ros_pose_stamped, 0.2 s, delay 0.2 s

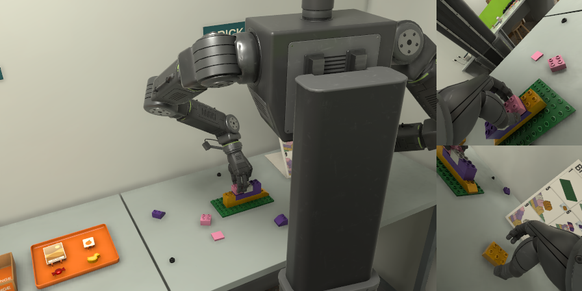R 330 -208 47, 0 0 -100, 92 39 0, 55, tips 13 5 104, 20 73 106, 5 73 105, -8 34 56, -18 33 50. L 340 92 66, 1 -3 -100, 98 19 1, 26, tips 12 -19 104, 20 -57 105, 5 -57 105, -9 -35 47, -18 -35 42. Base. Camera -761 405 817, 86 -20 -46, -24 -97 -3
right_pose: {position: {x: 0.3300, y: -0.2076, z: 0.0469}, orientation: {x: -0.551, y: -0.835, z: -0.002, w: 0.000}}
right_gripper: {position: 0.0549}
right_thumb: {thumb_x: 0.0129, thumb_y: 0.0053, thumb_z: 0.1045}
right_index: {index_x: 0.0196, index_y: 0.0731, index_z: 0.1057}
right_middle: {middle_x: 0.0049, middle_y: 0.0725, middle_z: 0.1052}
right_ring: {ring_x: -0.0084, ring_y: 0.0335, ring_z: 0.0557}
right_little: {little_x: -0.0177, little_y: 0.0331, little_z: 0.0497}
left_pose: {position: {x: 0.3398, y: 0.0919, z: 0.0664}, orientation: {x: 0.636, y: 0.771, z: -0.007, w: 0.015}}
left_gripper: {position: 0.0256}
left_thumb: {thumb_x: 0.0121, thumb_y: -0.0189, thumb_z: 0.1043}
left_index: {index_x: 0.0195, index_y: -0.0572, index_z: 0.1050}
left_middle: {middle_x: 0.0047, middle_y: -0.0570, middle_z: 0.1053}
left_ring: {ring_x: -0.0085, ring_y: -0.0353, ring_z: 0.0469}
left_little: {little_x: -0.0184, little_y: -0.0354, little_z: 0.0424}
base: {forward: 0.0000, left: 0.0000, turn_left: 0.000}

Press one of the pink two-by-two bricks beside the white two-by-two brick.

right_gripper: {position: 0.0548}
right_thumb: {thumb_x: 0.0130, thumb_y: 0.0046, thumb_z: 0.1044}
right_index: {index_x: 0.0195, index_y: 0.0733, index_z: 0.1057}
right_middle: {middle_x: 0.0048, middle_y: 0.0731, middle_z: 0.1055}
right_ring: {ring_x: -0.0085, ring_y: 0.0335, ring_z: 0.0557}
right_little: {little_x: -0.0179, little_y: 0.0328, little_z: 0.0495}
left_pose: {position: {x: 0.3409, y: 0.0926, z: 0.0586}, orientation: {x: 0.636, y: 0.772, z: -0.007, w: 0.015}}
left_gripper: {position: 0.0107}
left_thumb: {thumb_x: 0.0148, thumb_y: -0.0498, thumb_z: 0.0924}
left_index: {index_x: 0.0178, index_y: -0.0415, index_z: 0.1000}
left_middle: {middle_x: 0.0050, middle_y: -0.0412, middle_z: 0.0991}
left_ring: {ring_x: -0.0088, ring_y: -0.0346, ring_z: 0.0477}
left_little: {little_x: -0.0181, little_y: -0.0354, little_z: 0.0423}
base: {forward: 0.0001, left: 0.0001, turn_left: 0.000}
